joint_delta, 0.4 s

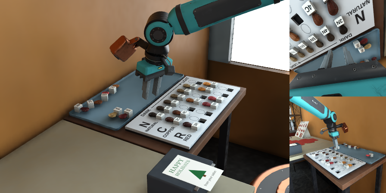R joints -2 -4 116 -6 58 41, 626 0 68, 16 -8 -98, 59 81 4, 33. Base. Camera 408 996 589, 21 -86 -46, -98 -22 -3

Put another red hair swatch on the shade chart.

R458587435227454999500
